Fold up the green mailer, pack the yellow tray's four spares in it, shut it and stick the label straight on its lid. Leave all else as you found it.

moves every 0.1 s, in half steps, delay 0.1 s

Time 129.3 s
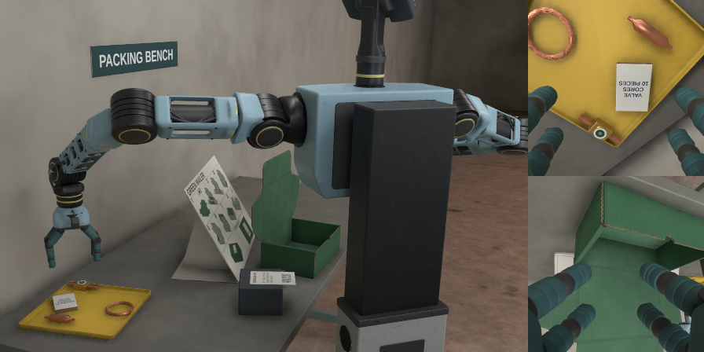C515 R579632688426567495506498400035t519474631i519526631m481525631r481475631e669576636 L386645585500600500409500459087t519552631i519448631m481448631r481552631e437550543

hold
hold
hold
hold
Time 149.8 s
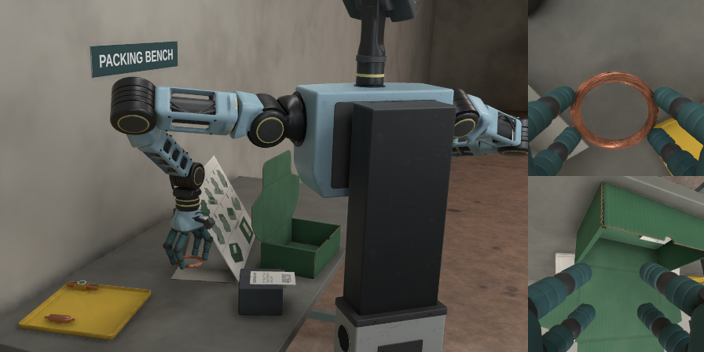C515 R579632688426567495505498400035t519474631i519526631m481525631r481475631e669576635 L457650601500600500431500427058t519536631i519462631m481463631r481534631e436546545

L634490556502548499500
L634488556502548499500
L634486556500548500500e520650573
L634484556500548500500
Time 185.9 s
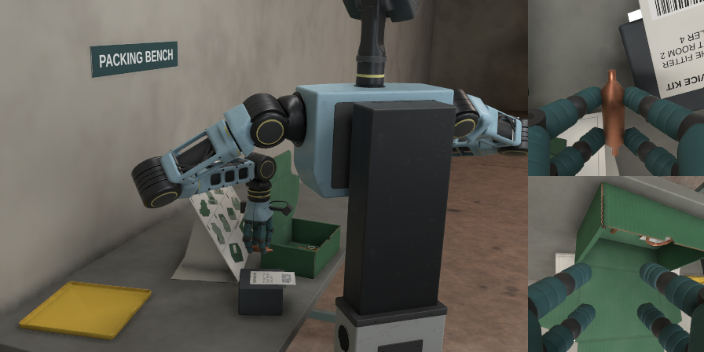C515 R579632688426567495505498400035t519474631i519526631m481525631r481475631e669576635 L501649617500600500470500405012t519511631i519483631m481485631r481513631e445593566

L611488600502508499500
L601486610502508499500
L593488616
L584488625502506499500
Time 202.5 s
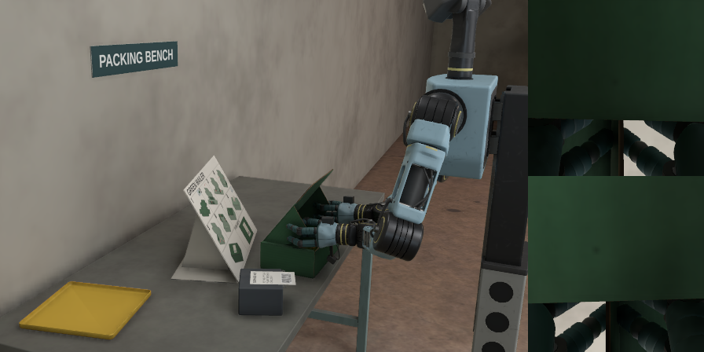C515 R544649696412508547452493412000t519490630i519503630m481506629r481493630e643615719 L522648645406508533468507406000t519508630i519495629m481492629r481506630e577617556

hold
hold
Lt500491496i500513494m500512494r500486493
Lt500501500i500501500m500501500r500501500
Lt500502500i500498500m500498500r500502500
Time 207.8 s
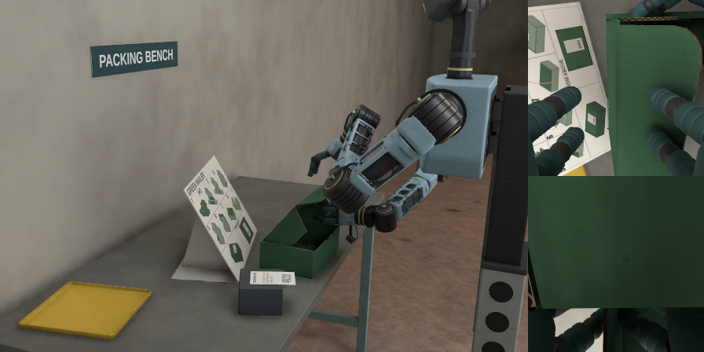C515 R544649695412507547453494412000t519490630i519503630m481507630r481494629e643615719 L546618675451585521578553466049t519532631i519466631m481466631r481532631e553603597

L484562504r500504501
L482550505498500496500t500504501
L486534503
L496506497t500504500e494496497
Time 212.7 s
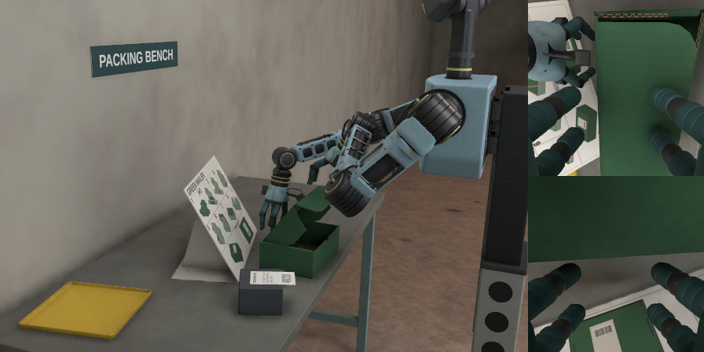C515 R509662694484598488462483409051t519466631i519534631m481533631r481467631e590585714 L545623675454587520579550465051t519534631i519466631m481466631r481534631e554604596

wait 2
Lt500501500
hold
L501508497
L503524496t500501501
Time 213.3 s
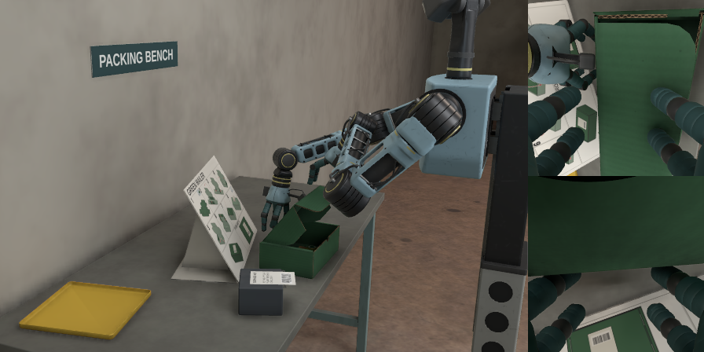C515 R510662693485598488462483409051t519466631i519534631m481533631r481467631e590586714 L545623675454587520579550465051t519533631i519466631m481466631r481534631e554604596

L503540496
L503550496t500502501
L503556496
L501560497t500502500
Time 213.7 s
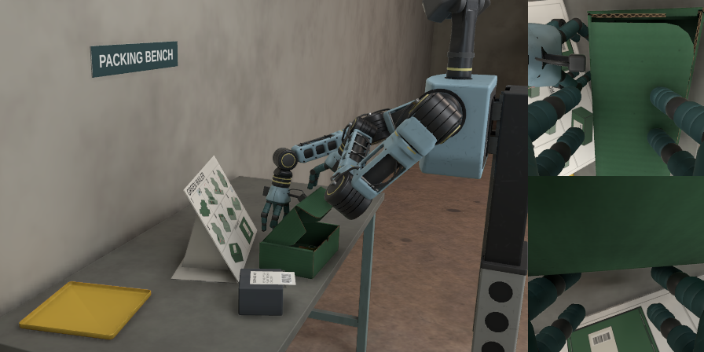C515 R510662693485598488462483409051t519466631i519534631m481533631r481467631e590586714 L546627675454587520579550465051t519533632i519466631m481466631r481534631e555606594

L499564498
L497566499
L496564500
L496558500
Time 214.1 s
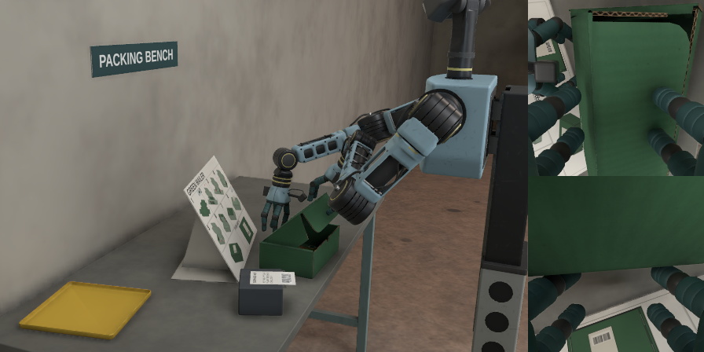C515 R510662693485598488462483409051t519466631i519534631m481533631r481467631e590586714 L546637675454587520579550465053t519535631i519466631m481466631r481534631e557608591

L496550500r500500501e502504490
L496540500t500499500
L494526501r500499501
L496516500
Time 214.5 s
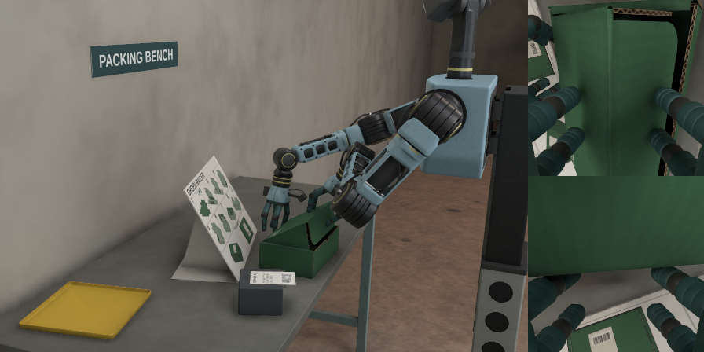C515 R510662693485598488462483409051t519466631i519534631m481533631r481467631e590586714 L545645675454587519579550465053t519536631i519466631m481466631r481535631e558609590

hold
Lt499498499
Rt500499500 Lr500498500
hold
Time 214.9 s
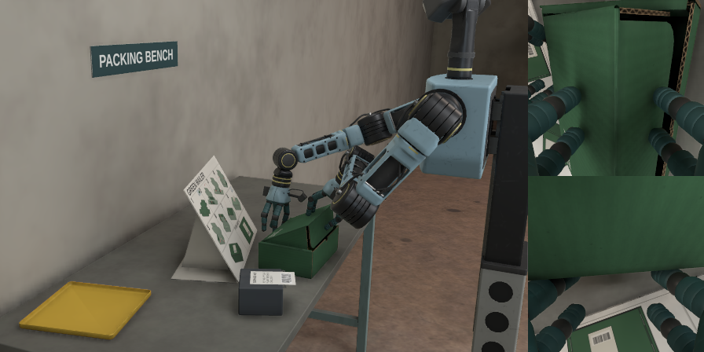C515 R510662693485598488462483409051t519466631i519534631m481533631r481467631e590586714 L545647675454587519579550465052t518535631i519466631m481466631r481535631e558610589

Lt500498500
L499506498
L504518495
L508522494499500494500
L510516493491500480500
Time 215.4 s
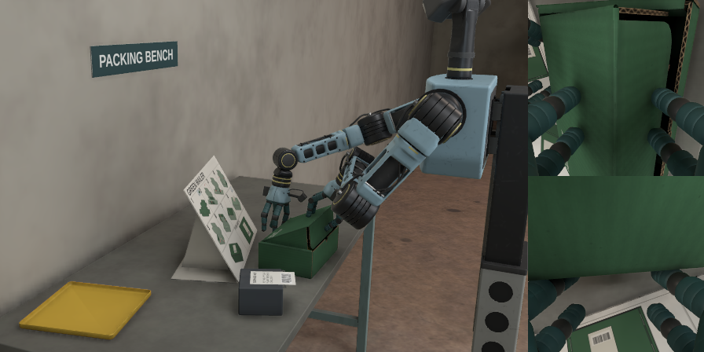C515 R510662693485598488462483409052t519466631i519534631m481533631r481467631e590586714 L545649675454587520579550465052t518534631i519466631m481466631r481534631e558610589

L508510494484500465500
L509510495481500456500t501498501m500502500
L509514495479500452500t501499501i500502501
L509516495478500450500t500501500i500503500m500503500r500500499
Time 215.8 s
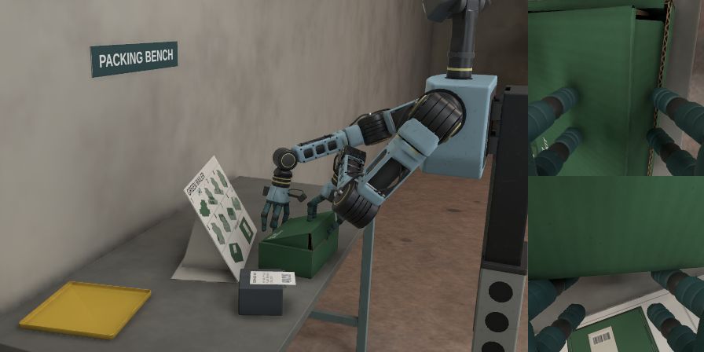C515 R510662693485598488462483409052t519466631i519534631m481533631r481467631e590586714 L547651674470594513587533462052t519533631i519464631m481464631r481534631e559610591

L507518496478500450500r500501500
L505520497478500450500i500503500r500501500
L504520498482500457500m500503500
L504518498
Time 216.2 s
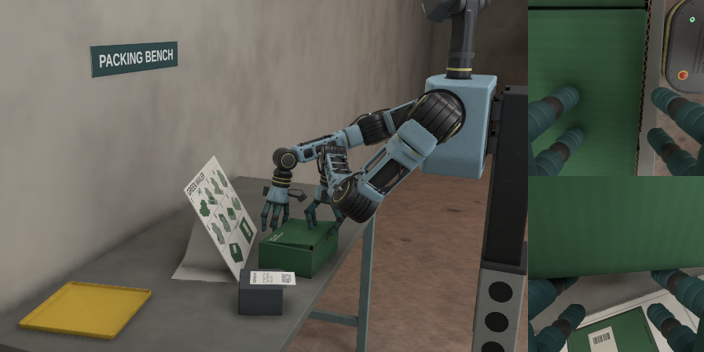C515 R509662693485598488462483409052t519466631i519534631m481533631r481467631e590586714 L548654673495600501591505460053t518534631i519464631m481465631r481534631e559609596

L504514498i500504500
L504510498
Li500505500m500499500
hold
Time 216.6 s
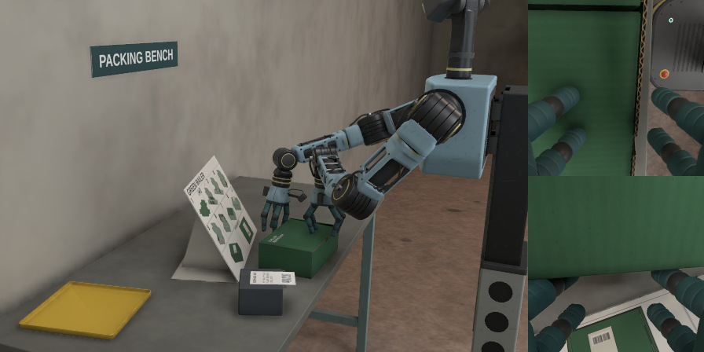C515 R510662693485598488462483409052t519466631i519534631m481533631r481467631e590586714 L548656673504600498592496460053t518534631i519465631m481467631r481534631e559608599

L504504498499500498500
Li500505500
hold
R500482500 L503484494498500501500t500488500i500513500m500511500r500488500
R495452503 L502446487499498503500i500512500
R491424505e492464520 L500428466502494512500t500496500i500504500m500503500r500496500
R488406504 L499440433505490527500t500493498i500512497m500512497r500488497e482508432
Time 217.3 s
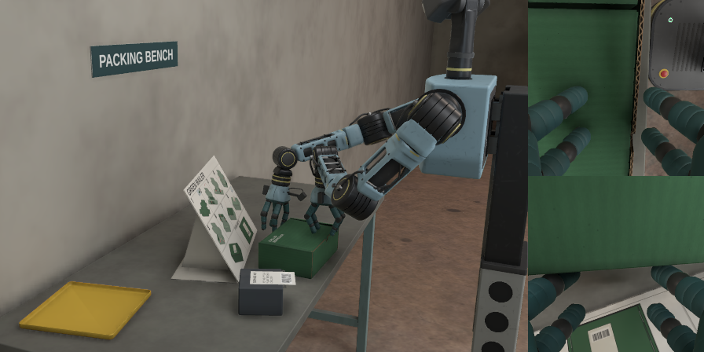C515 R509660693485598488462483409052t519466631i519534631m481533631r481467631e590585715 L549654672504600498592496460036t518525631i519473631m481474631r481527631e559608598

R494410501501488502500 L499470403506488537500t500498500i500504500m500503500r500497500e488516400
R504432500504464503500 L499490387507486544500t500493498i500510497m500511497r500489497e495518383
R516452496505442504500 L499500383508484545500t500501501i500499501m500499501r500501501e503514376
R523466497506428506500 L499502383509484547500m500497501r500503501e507506376
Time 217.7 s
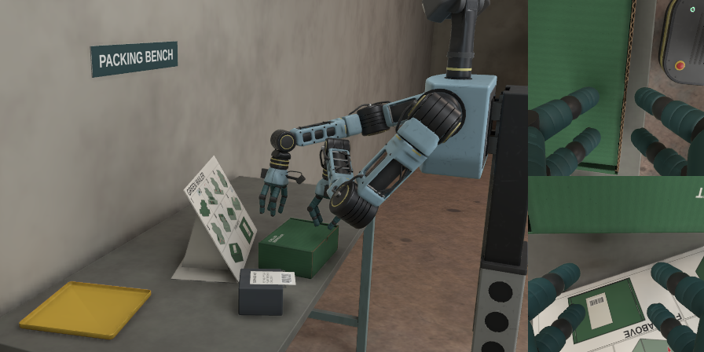C515 R508646694485598487468483407052t519466631i519534631m481533631r481467631e589579719 L548647661487599501593513466024t518521630i519480630m481481630r481519630e557610585

R525470496506422508500 L499504383509484547500e512498376
R528472497506420508500 L499504383509484547500i500498501e514490377
R529472496506420508500 L499504383509482547500r500501500e516482381
R532474497505420509500 L499504383509482547500i500499500
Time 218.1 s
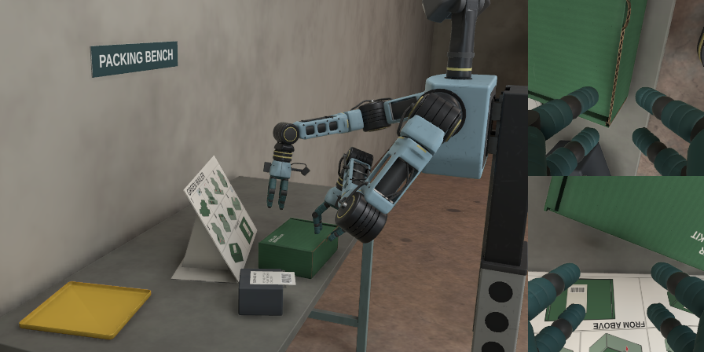C515 R511641693487598485508486401052t519466631i519534631m481533631r481467631e591577724 L546647642462592504589538475027t518522631i519479631m481478631r481522631e559610565

R532474497505420509500 L499504383509484547500
R533474498506420511500 L500504385509484547500
R535474497506420511500 L498506386509484547500
R537474497506420511500 L498506386509482547500
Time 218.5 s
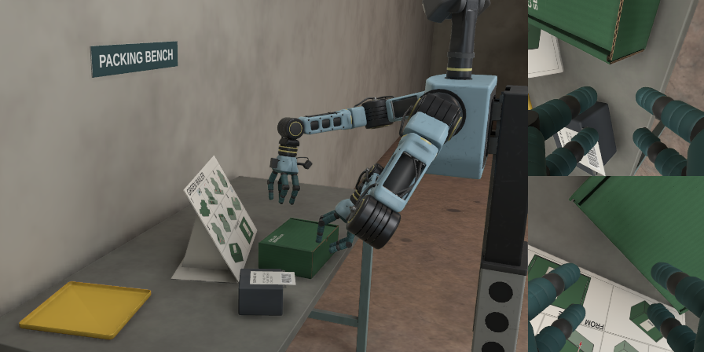C515 R516637693489598483550491414052t519466631i519534631m481533631r481467631e594575728 L545648624439579504578561486028t518522631i519478631m481478631r481522631e562606547

R537474497506420511500 L496506385509482547500
R538474498506420511500 L496506385509484547500e524452433
R533478498504432507500 L482514401506486542500
R522486500503456505500 L455528429504490529500
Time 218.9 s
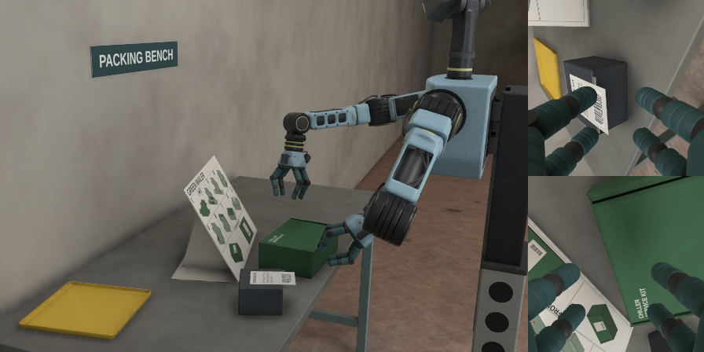C515 R521633692490598482582498443052t519466631i519534631m481533631r481467631e597574732 L544649605421561501561579497028t518522631i519478631m481478631r481522631e567598533

L446532458502494517500
L457524479
hold
hold
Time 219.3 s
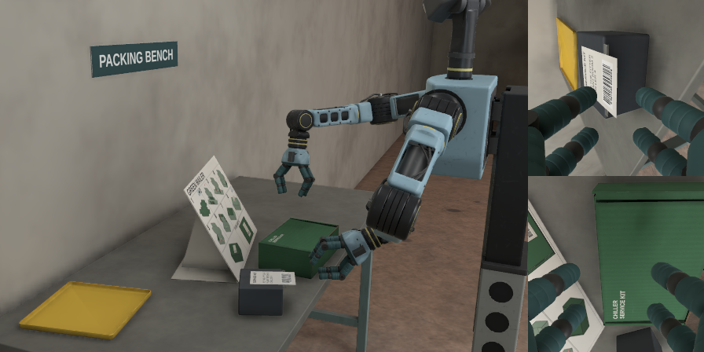C515 R524631692492598481592500460052t519466631i519534631m481533631r481467631e599573734 L537653596414550499550586501028t518522631i519478631m481478631r481522631e568594529

hold
hold
hold
L498510501500500513500t500497499i500504499m500504499r500496499
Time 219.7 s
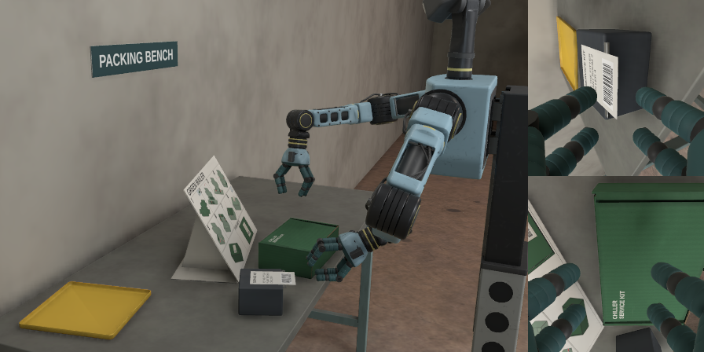C515 R524631692492598481592500460052t519466631i519534631m481533631r481467631e599573734 L536653596413550499550587501028t518522631i519478631m481478631r481522631e567594529

L494520501499500528500t500490497i500515496m500515496r500486496
L489530501498500539500t500497499i500505499m500505499r500495499
L487532500500500543500t500490497i500515495m500515495r500485495
L479532500501500545500t500499500i500502500m500502500r500499500
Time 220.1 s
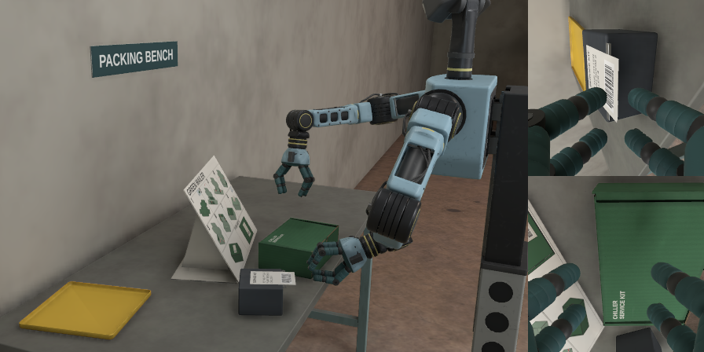C515 R524632692492598481592500460052t519466631i519534631m481533631r481467631e599573734 L535656596408540498540592500013t518516629i519486629m481486629r481514629e569597532

L472528499500500543500t500494499i500509497m500509497r500491497
L462522500499500537500t500506502i500491503m500491503r500509503
L454516499500500530500t500505502
L452508498500500521500e485510524
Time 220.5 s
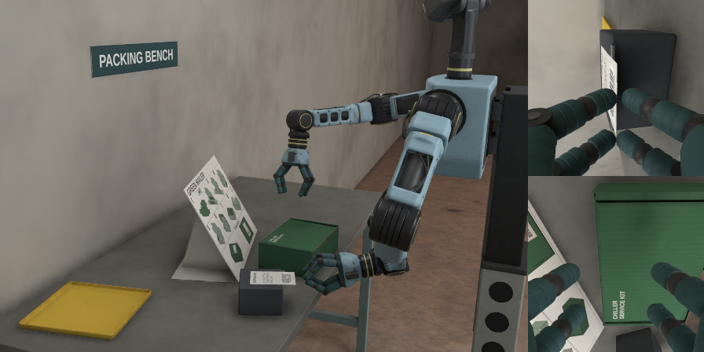C515 R524631692492598481592500460052t519466631i519534631m481533631r481467631e599573734 L530660596402517498517598500005t518513629i519492628m481492628r481509628e571604538

L454504499t500502501
L468502499i500498501m500498501r500502501
hold
hold
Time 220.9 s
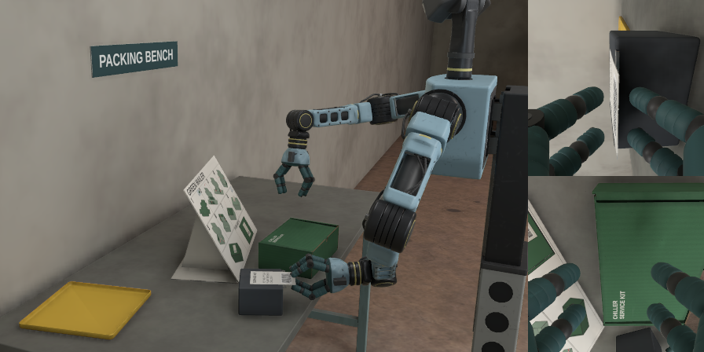C515 R524632692492598481592500460052t519466631i519534631m481533631r481467631e599573734 L523661595400508498508600500019t518518631i519483631m481483631r481518631e569605540

hold
hold
Lt500495500i500505500m500505500r500495500
hold
L502498499t500495500i500505500m500505500r500495500
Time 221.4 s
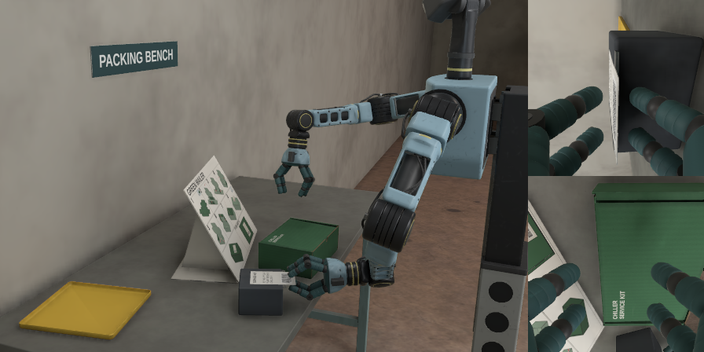C515 R524631692492598481592500460052t519466631i519534631m481533631r481467631e599573734 L522661595400509498509600500018t518517631i519483631m481483631r481517631e568605541

Lt500495500i500505500m500505500r500495500
Lt500495500i500505500m500505500r500495500
Lt500495500i500505500m500505500r500495500
Lt500495500i500505500m500505500r500495500
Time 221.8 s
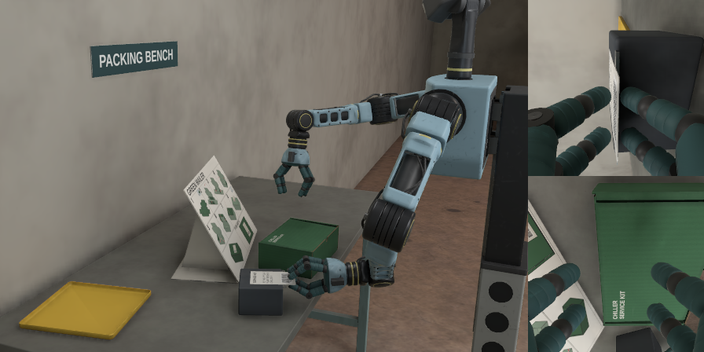C515 R524632692492598481592500460052t519466631i519534631m481533631r481467631e599573734 L522661595400509498509600500005t518510631i519489631m481489631r481511631e568605540

Lt500496500i500505500m500505500r500495500
Lt500498499i500504499m500503499r500497499
Lt500494497i500510495m500510495r500491495
L500492500t500489494i500517490m500516490r500484491
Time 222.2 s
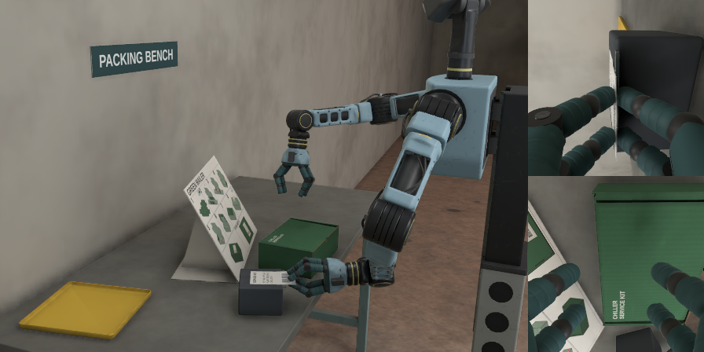C515 R524631692492598481592500460052t519466631i519534631m481533631r481467631e599573734 L522661595400509498509600500000t518507631i519493632m481493632r481507631e568605540

L503486501t500488494i500518490m500518490r500483491
L504472500m500517491r500484491
L509460500t500489494m500516491
L513444500
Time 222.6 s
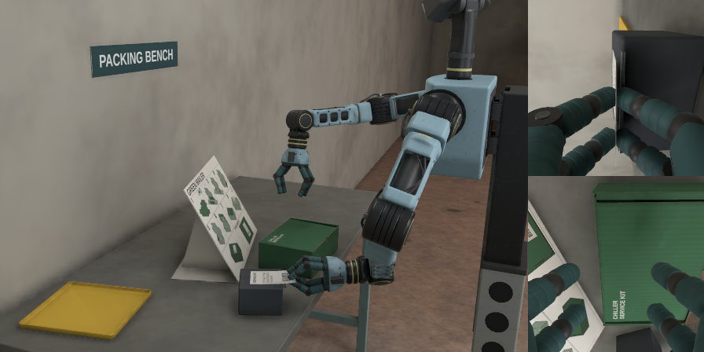C515 R524632692492598481592500460052t519466631i519534631m481533631r481467631e599573734 L521659595400509498509600500000t518505630i519494631m481494630r481506630e568604540

L518432500
L514430501
L512438501
L507458501
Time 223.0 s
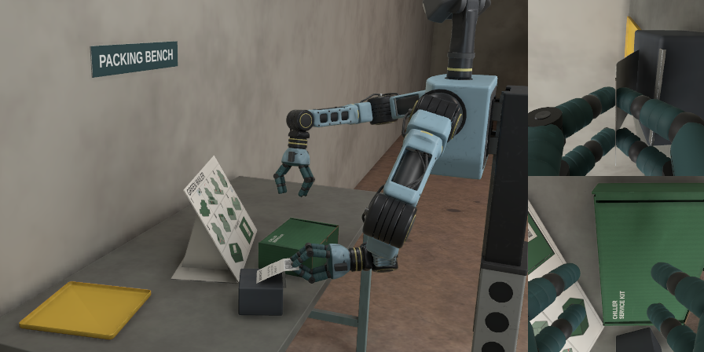C515 R524631692492598481592500460052t519466631i519534631m481533631r481467631e599573734 L524650595400509498509600500000t518505630i519494631m481494630r481506630e567600535

L504476500
hold
hold
hold
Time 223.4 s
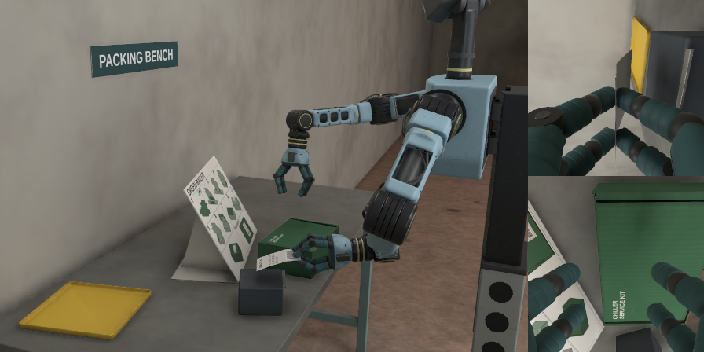C515 R524632692492598481592500460052t519466631i519534631m481533631r481467631e599573734 L524645595400509498509600500000t518505630i519494631m481494630r481506630e567599534

hold
R506482472 L513498541500506500500
R508468451e484484491 L522496584500514500500e493532542
R508468451 L530494617499520498500e492544558
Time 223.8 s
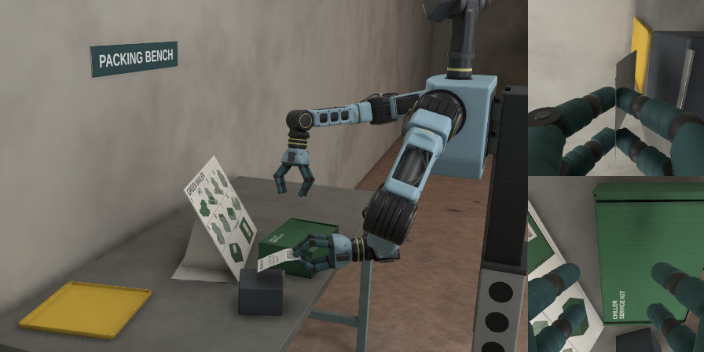C515 R524631692492598481592500460052t519466631i519534631m481533631r481467631e598573734 L524645596400509498509600500000t518505630i519494631m481494630r481506630e567599534

L532492630499522498500e493546567
R504490486497500499500 L535492635499524498500e495546573
L536492637499524498500e497544576
L536492637501524497500e498540578
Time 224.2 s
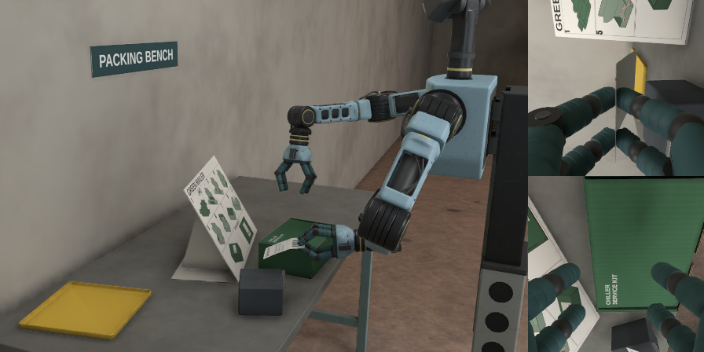C515 R525627686492598481592500460052t519466631i519534631m481533631r481467631e597571733 L529644616401509509509600499000t518505630i519494631m481494630r481506630e566606544

L535492635500524496500e500536581
L535492635500524496500e501532583
R502500499 L535492635500524496500e502528585
L534492633499524498500e503524587
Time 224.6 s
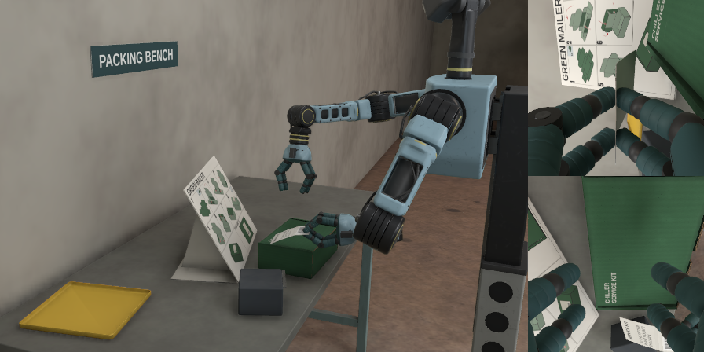C515 R525627685492598480592500460052t519466631i519534631m481533631r481467631e597571733 L534643638403511521511599497000t518505630i519494631m481494630r481506630e566613557

L534492633499524498500e504518588
L534492633498524496500e506514589
L533494627500524496500e507508587
L526494592
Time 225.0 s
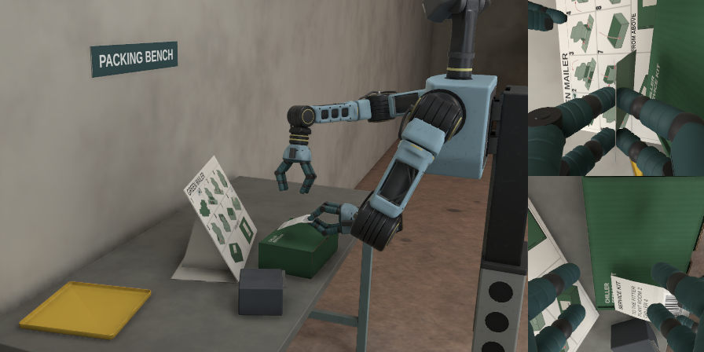C515 R525627685492598480592499460052t519466631i519534631m481533631r481467631e597571733 L539642659406512533511599495000t518505630i519494631m481494630r481506630e567616571

L516496552
hold
hold
L502500499500502500500
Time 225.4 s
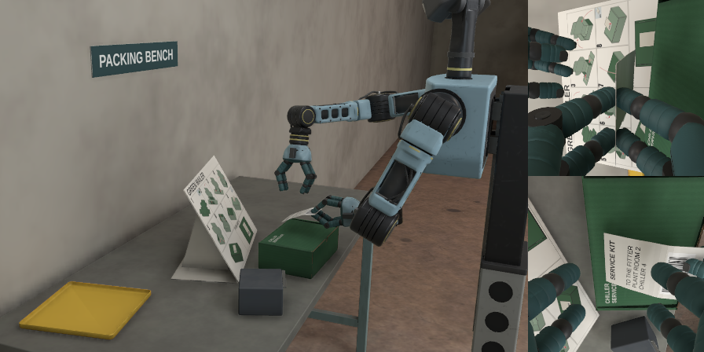C515 R525627686492598480592499460052t519466631i519534631m481533631r481467631e597571733 L542641671409513539512599495000t518505630i519494631m481494630r481506630e568617579

hold
R499504498502500499500 L500502500
R487532493508502498500 L497510499498500496500
R473566487515502494500 L494520501496498493500
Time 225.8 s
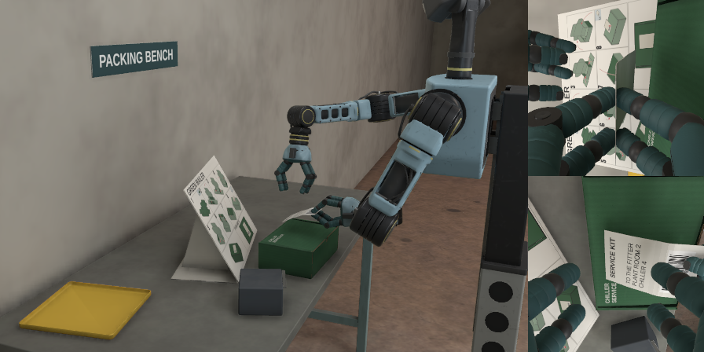C515 R525627685492598480592499460052t519466631i519534631m481533631r481467631e597571732 L542642672409514540512599495000t518505630i519494631m481494630r481506630e568617579

R457592487521502493500 L492528502496498488500
R447602490523500492500 L492528502494498485500
R449596493523500492500 L496524500492498481500
R461586495521500493500 L499516498491500478500
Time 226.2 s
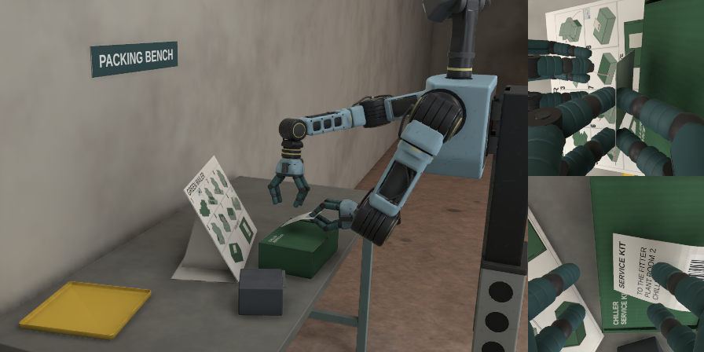C515 R519639684496599489591499459052t519466631i519534631m481533631r481467631e590575723 L541645672410519539517598493000t518505630i519494631m481494630r481506630e569617580

R480570497518500495500 L502514499490500476500
R492554497512500498500 L504512498488500473500
R499542498 L504514498486500469500
R500532500504500500500 L502514499485500467500
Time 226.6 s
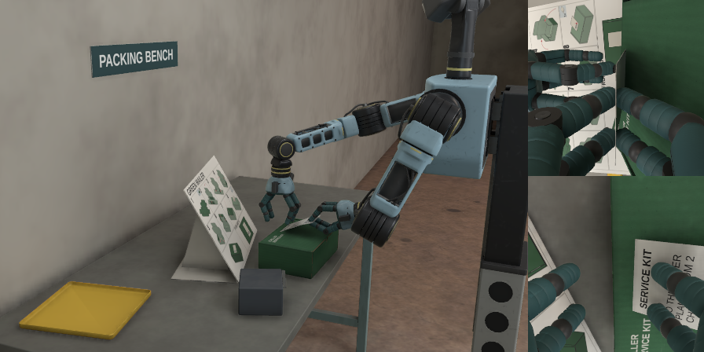C515 R514652684500600499591500459052t519466631i519534631m481533631r481467631e584578710 L541648672413532537530595487000t518505630i519494631m481494630r481506630e569617579

R500524500 L502510499489500474500
R502518499
L502502499498500492500t500490495i500518490r500485493
L501500502e492498502
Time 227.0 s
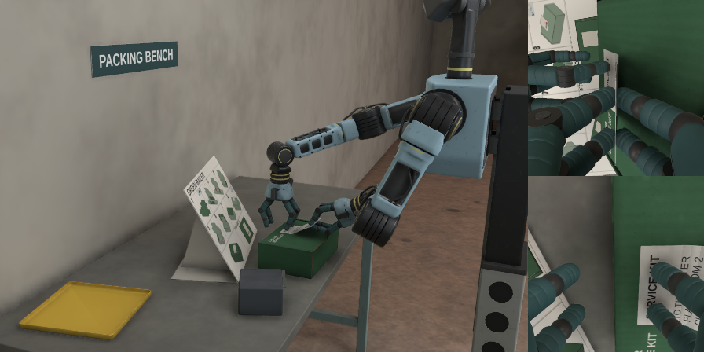C515 R514655684500600500591500459052t519466631i519534631m481534631r481467631e584580706 L541651672419547534543588481000t518505630i519494631m481494630r481505630e569617579

Rm500501501
hold
hold
Ri500501501m500502501
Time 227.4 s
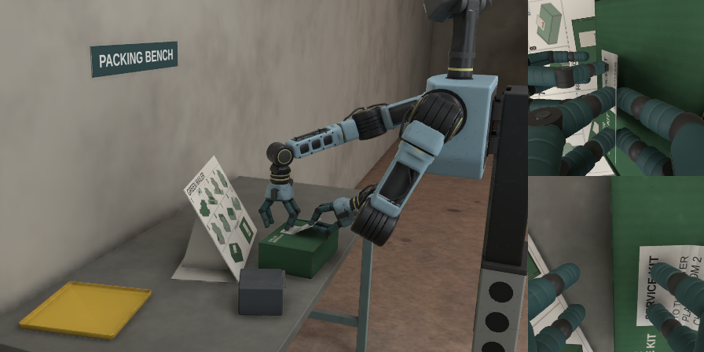C515 R514656684501600500591499459052t519466631i519534631m481533630r481467631e583580706 L541651672419548534544588481000t518505630i519494631m481494630r481506630e568617579

Lt500492496i500514492m500513493r500489494
R502512499 L500496500t500497499i500505498m500504498r500496498
L498494501t500501500i500499500m500499500r500501500
L496492502496500493500t500503500i500497500m500497500r500503500
Rm500503502 L495492503494500485500t500505500i500495500m500495500r500505500
L490492503488500473500t500509500i500491500m500491500r500509500
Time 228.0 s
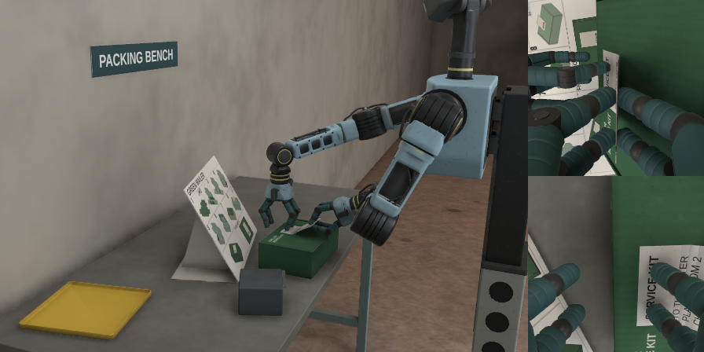C515 R514656684501600500591499459052t519466631i519534631m481533630r481467631e583580706 L541650672420549534545587481000t518507630i519493631m481493630r481507630e568617579

L488492504485500463500t500510500m500493500r500510500
Ri500502501 L488494504482500457500t500509500r500509500
L491496505481500456500t500506501r500507501
L491498505480500454500i500501500m500501500r500503500e483488527
